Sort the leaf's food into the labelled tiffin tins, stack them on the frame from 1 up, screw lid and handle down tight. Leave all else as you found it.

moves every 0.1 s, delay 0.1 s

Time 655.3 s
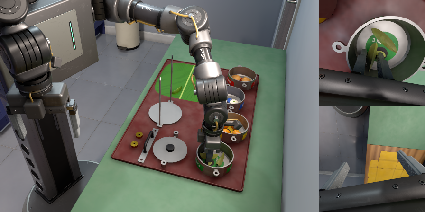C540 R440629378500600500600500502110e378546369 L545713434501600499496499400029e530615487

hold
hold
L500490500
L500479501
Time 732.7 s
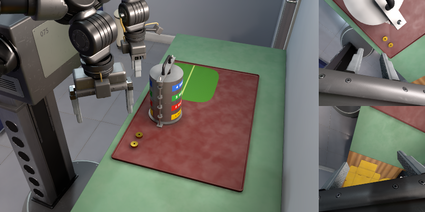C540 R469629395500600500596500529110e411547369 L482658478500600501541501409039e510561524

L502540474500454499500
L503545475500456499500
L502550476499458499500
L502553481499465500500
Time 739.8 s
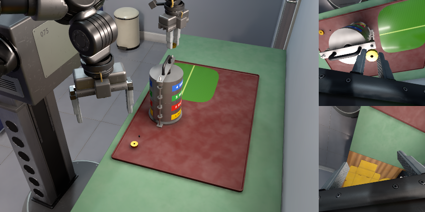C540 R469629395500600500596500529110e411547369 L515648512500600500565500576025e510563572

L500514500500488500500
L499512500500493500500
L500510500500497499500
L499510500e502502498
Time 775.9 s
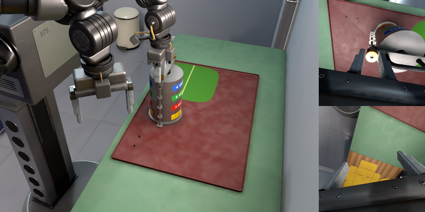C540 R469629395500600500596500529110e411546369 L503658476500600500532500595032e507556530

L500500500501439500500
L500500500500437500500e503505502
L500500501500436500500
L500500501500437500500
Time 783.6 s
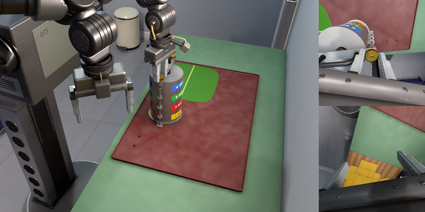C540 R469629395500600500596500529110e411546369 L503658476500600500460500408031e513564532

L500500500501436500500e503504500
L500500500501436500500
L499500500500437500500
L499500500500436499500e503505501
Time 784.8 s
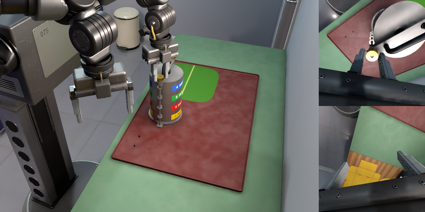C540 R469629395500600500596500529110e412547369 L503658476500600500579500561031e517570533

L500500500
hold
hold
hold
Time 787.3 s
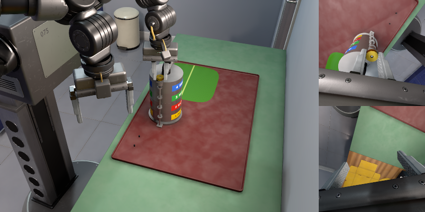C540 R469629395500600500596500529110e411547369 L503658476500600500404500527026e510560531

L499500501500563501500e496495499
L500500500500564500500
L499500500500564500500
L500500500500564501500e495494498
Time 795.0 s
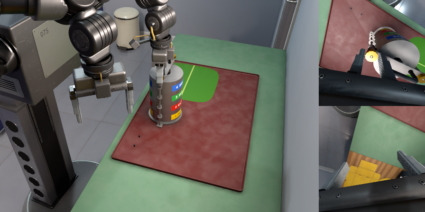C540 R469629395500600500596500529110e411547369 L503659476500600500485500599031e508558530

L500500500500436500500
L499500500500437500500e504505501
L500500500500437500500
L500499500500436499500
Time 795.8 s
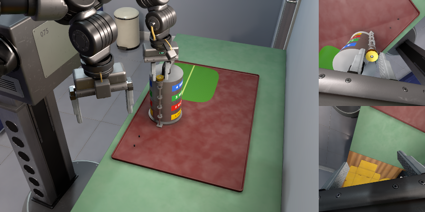C540 R469629395500600500596500529110e411547369 L503659476500600500407500463031e512562532

L500500500500437500500e503504501
L500500500500436499500
L499499500500436499500
L499500500500436500500
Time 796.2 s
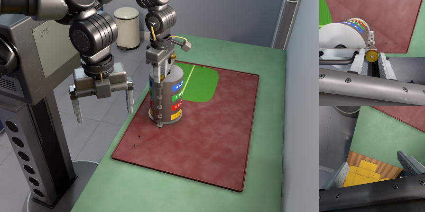C540 R469629395500600500596500529110e411547369 L503658476500600500470500405031e513564532

L500500501500436500500e503505501
L500500501501437500500
L500499500501437500500
L499500500500436500500e503505501
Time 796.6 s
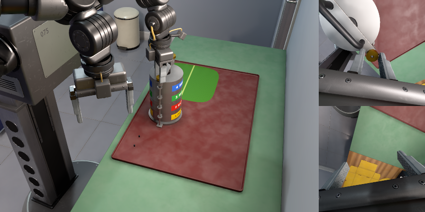C540 R469629395500600500596500529110e411547369 L503658476500600500556500417031e515566532

L500500500500436500500
L500500500500436500500
L500500500500437500500e503504500
L500500501500436500500
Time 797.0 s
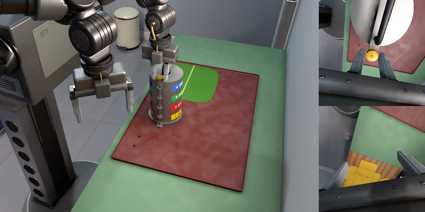C540 R469629395500600500596500529110e411547369 L503658476500600500600500493031e516569533

L500500500500437500500
L500500500500441500500e502504500
L500500500501461500500
L500499500500484500469
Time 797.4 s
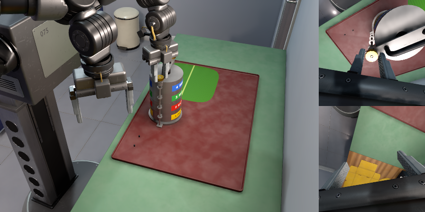C540 R469629395500600500596500529110e412546369 L503658476500600500577500564031e517570533

hold
hold
hold
hold
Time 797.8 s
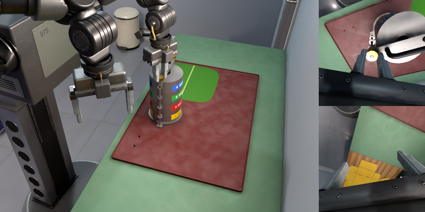C540 R469629395500600500596500529110e412546369 L503658476500600500575500566024e517570533

hold
L500500500500525500495
L500500500500550500500
L500500500500562500495e496495499
L500500500500564500500
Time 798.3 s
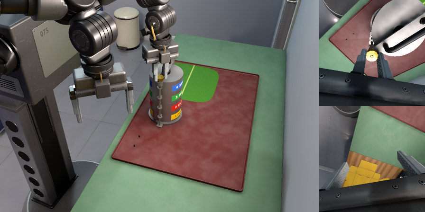C540 R469629395500600500596500529110e411547369 L503658476500600500599500517024e517569533

L500500500500564500500
L500500500500564500500e497494499
L499500500500563500500
L499500500500564500500e496493499
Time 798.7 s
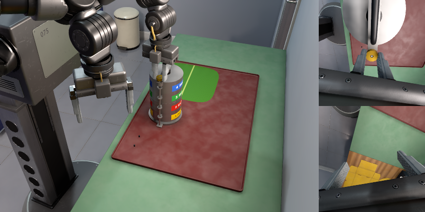C540 R469629395500600500596500529110e411547369 L503658476500600500574500433024e515567532

L500500500500563500500
L499500500500564501500e496494500
L499500500500565501500
L499500500500564500500
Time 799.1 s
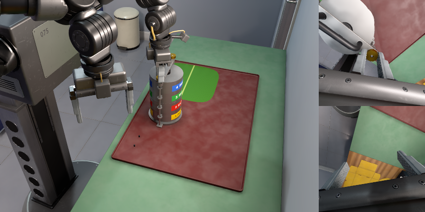C540 R469629395500600500596500529110e411547369 L503658476500600500494500400025e514565532

L499500500500563500500e497494500
L500500500500563501500
L500500500500564501500e496494500
L499500500499564501500
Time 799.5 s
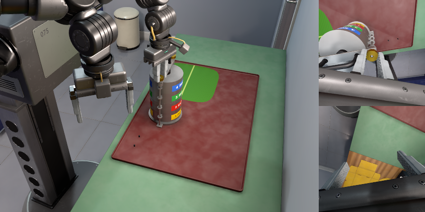C540 R469629395500600500596500529110e411547369 L503658476500600501419500441025e512563531

L499500500499565500500
L500500500499564501500e496494499
L500501500500565501500
L500500501500564500500
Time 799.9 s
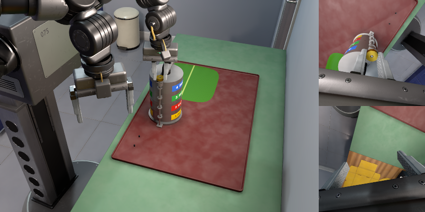C540 R469629395500600500596500529110e411547369 L503658476500600500404500527025e511560531

L500500501500565500500e495494499
L500501500500565500500
L500501500500564500500
L500501500500565500500e496494498
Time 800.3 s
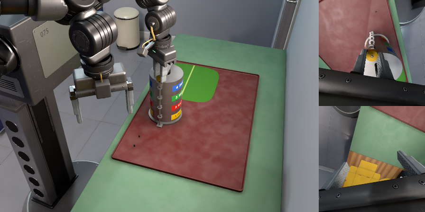C540 R469629395500600500596500529110e411547369 L503658476500600500461500592025e509558530

L500501500500565501500
L500500500500561501506
L500500500500539500500
hold
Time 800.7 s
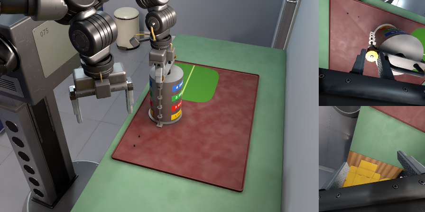C540 R469629395500600500596500529110e411547369 L503659476500600500537500593028e508557530

L499500501500503500500
L500500500500497500500
L500500500500478500500e500500500
L500500500500458500500
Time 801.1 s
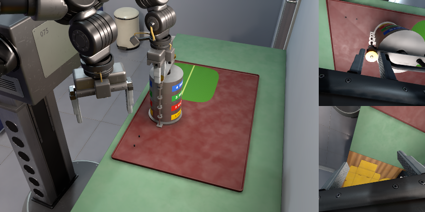C540 R469629395500600500596500529110e411547369 L503659476500600500528500596032e508557530

L500500500500447500500
L500500500500445500500e503504502
L500500500500444500500
L500500500500444500500
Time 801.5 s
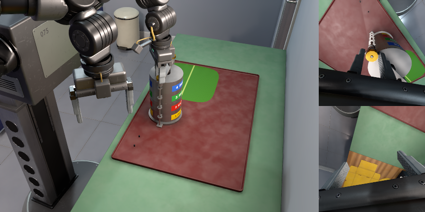C540 R469629395500600500596500529110e411547369 L503659476500600500455500589032e509558531

L500500500500444500500
L500500501500444500500e503503501
L500500501500444500500
L500500500501445500500
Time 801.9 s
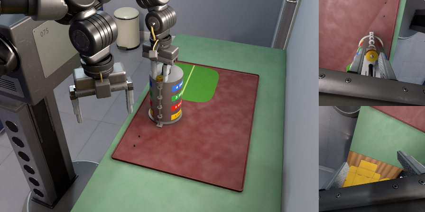C540 R469629395500600500596500529110e412546369 L503659476500600500405500530032e511560531

L500500500501445500500
L500500500500448499500
L500500500500466499500
L499500500500486500495
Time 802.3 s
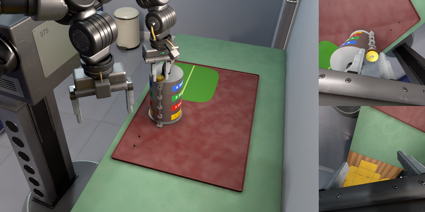C540 R469629395500600500596500529110e412546369 L503659476500600500407500464032e512562532

hold
L500500500500501500495
L500500500
L500500500500500500495e497497499
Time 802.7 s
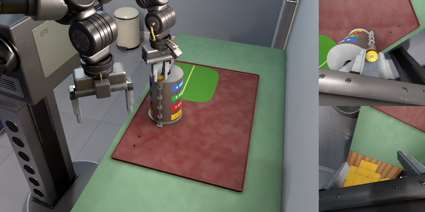C540 R469629395500600500596500529110e412546369 L503659476500600500407500463027e513563532

hold
hold
L500500500500500500495
L500500500500500500495
L500500500500500500504
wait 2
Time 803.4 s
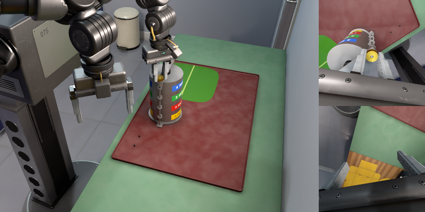C540 R469629395500600500596500529110e411547369 L503659476500600500407500463025e512562531

L500500501500519500492
L500500501500535500500
L500500501500529500500
L500500501500514500500
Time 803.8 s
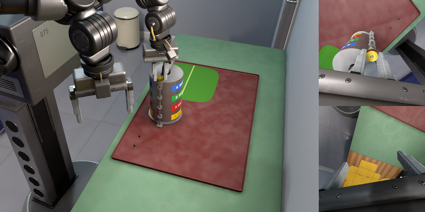C540 R469629395500600500596500529110e411547369 L503659476500600500400500493025e512561532

hold
hold
L500500500500524500500
L500500500500547500500e496494498
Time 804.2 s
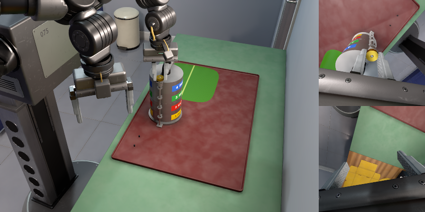C540 R469629395500600500596500529110e411547369 L503659476500600500400500506026e511561532

L500500500500559500500
L500500500500556500500
L499500500500536501500
L499500501500515501500
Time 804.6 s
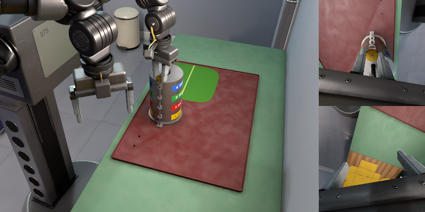C540 R469629395500600500596500529110e412546369 L503659476500600500428500569026e510559531

hold
hold
L500500501500501500510
L500500501500501500506
hold
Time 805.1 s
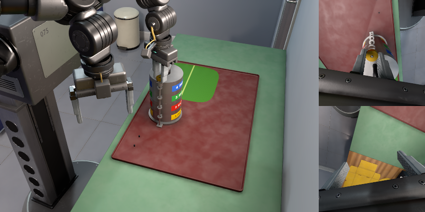C540 R469629395500600500596500529110e412546369 L503659476500600500430500571028e510560531

hold
L500498500
L500491500500497500500
L500483500500491500500
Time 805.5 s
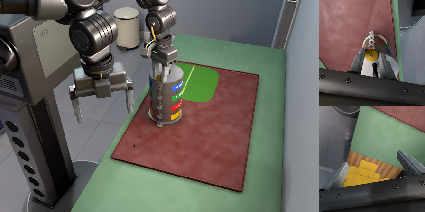C540 R469629395500600500596500529110e412546369 L503658476500600500430500572031e510559532

L500476501500478500500e490486507
L500472502500464500503e489485509
L501469504500453500500e489486513
L502467507501446500500
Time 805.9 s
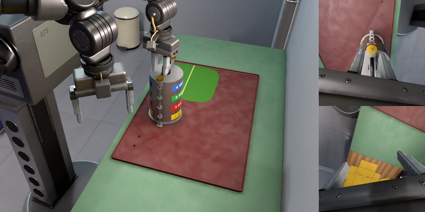C540 R469629395500600500596500529110e411547369 L503648477500600500409500541033e506553536

L503468510501444500500
L504469512500443499500
L505473516500444499500
L507475519500444500500e493492522
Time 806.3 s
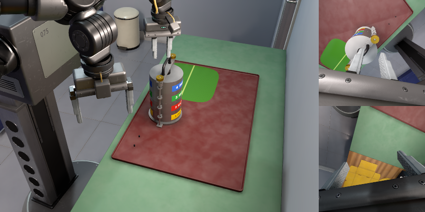C540 R469629395500600500596500529110e411547369 L505635481500600500407500464034e503550544

L508478524500444500500e494493525
L509481527501444500500e495495526
L510485530501443500500e490493528
L511489532500443500500e489494529
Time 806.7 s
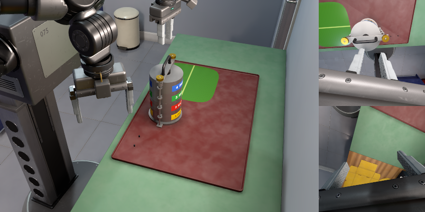C540 R469629395500600500596500529110e411547369 L508627491500600500461500408034e500547555

L510495530500445500500e495500528
L509501528500444500500e501506524
L509508524501444500500e498503519
L508512520501444500500e499503515
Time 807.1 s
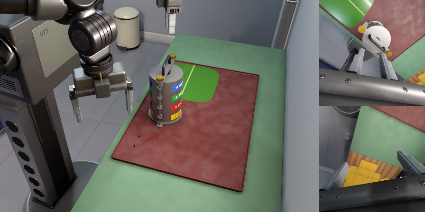C540 R469629395500600500596500529110e411547369 L512625503500600499538499408034e499548566

L506516516501443500500e504508513
L504520513500444500500e510514512
L503525511500444500500e512516509
L503528509500444500500
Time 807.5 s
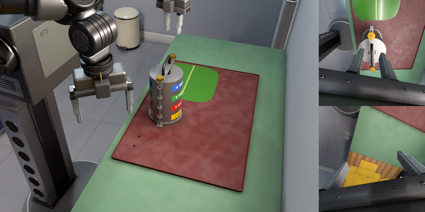C540 R469629395500600500596500529110e411547369 L515633509500600500593500463034e502552571

L502530506500446500500
L501530504500449500500
L500526502500458500500e511513499
L500520501500468500500
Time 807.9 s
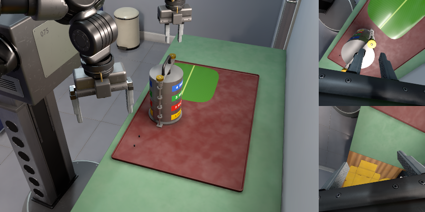C540 R469629395500600500596500529110e411547369 L515645512500600500594500535034e508560572

L500514500500480500500
L500511500500489500500
L500507500
L500502501500499500500
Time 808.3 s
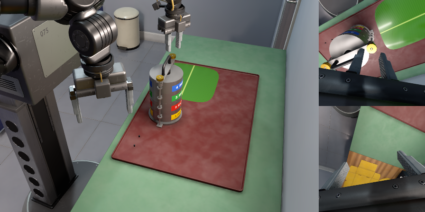C540 R469629395500600500596500529110e412546369 L515651512500600500581500558034e510562571

hold
hold
hold
L499506499
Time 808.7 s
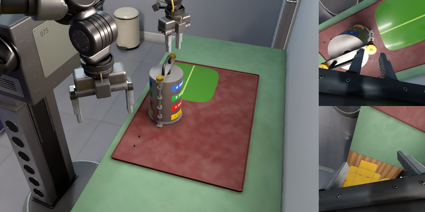C540 R469629395500600500596500529110e412546369 L515651512500600500581500558034e510562571

L498512499500499500500
L498514499
L499513500500499500500
L500511500
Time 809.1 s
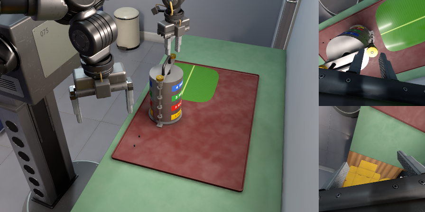C540 R469629395500600500596500529110e412546369 L515655512500600500581500559034e512565570

L500510500
hold
hold
hold
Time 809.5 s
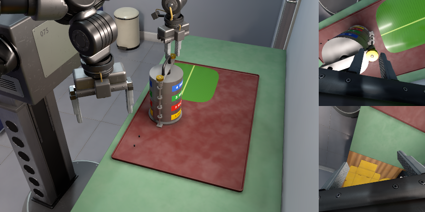C540 R469629395500600500596500529110e412546369 L515658512500600500580500559034e513567569

L499500500500500500495
hold
L500500500500500500495
L500500500500500500495
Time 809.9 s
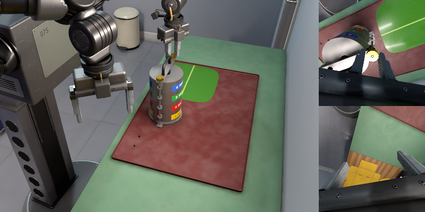C540 R469629395500600500596500529110e412546369 L515658512500600500580500559029e513567569

hold
L500500500500500500495
L500500500500500500495
hold
L499500500500500500495
L499500500500500500504
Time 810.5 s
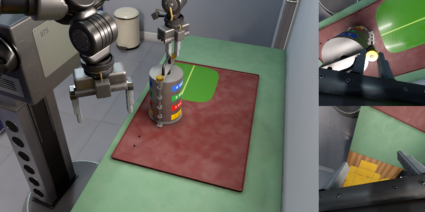C540 R469629395500600500596500529110e412546369 L515659512500600500580500559026e513567570

hold
hold
L499500499500525500500e498497498
L499500499500550500500
L500499499500563500500
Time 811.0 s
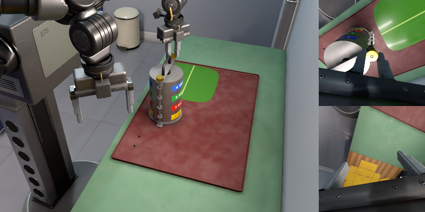C540 R469629395500600500596500529110e411547369 L515659512500600500595500530025e513566569

L500499500500562500504e499499500
L500499500500564500500
L500499500500564500500
L500499500500564500500e499498499
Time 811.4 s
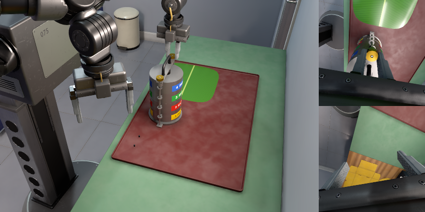C540 R469629395500600500596500529110e411547369 L515659512500600500583500445024e513566569

L500499500500563500500
L500499499500563500500
L500499499500563500500e499498499
L500500499500564500500
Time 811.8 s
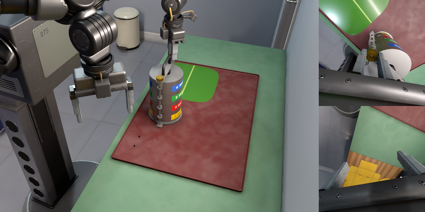C540 R469629395500600500596500529110e411547369 L515659512500600500510500400024e513566569

L500500499500564500500e498497499
L499499499500565500500
L499499499500563500500
L500500499500564500500e500498499
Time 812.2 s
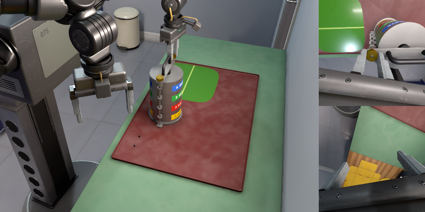C540 R469629395500600500596500529110e411547369 L515659512501600500428501430024e512565569

L499500499500560500500
L499499499500541500500
hold
hold
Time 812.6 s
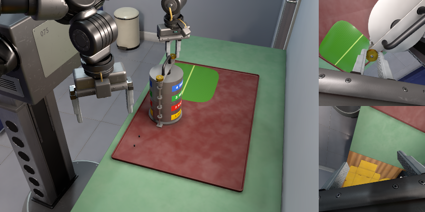C540 R469629395500600500596500529110e412546369 L515659512501600500402501479024e512565569

hold
L498500499500520500492
L498500498500536500500e499499499
L498500498500530501500
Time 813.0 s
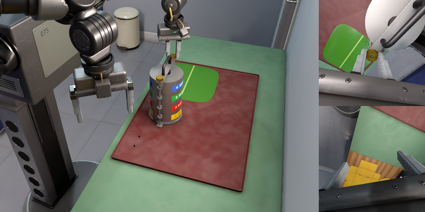C540 R469629395500600500596500529110e412547369 L515659512501600500400501503024e512565568

L499500498500513501500
hold
hold
L498500499
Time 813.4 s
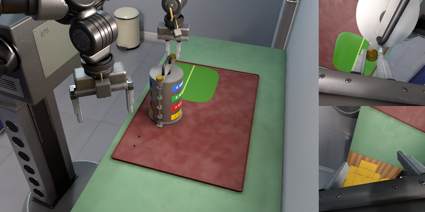C540 R469629395500600500596500529110e411547369 L515659512500600500401500514024e512565568

hold
hold
hold
L498500499500520500500
L498500499500536500500
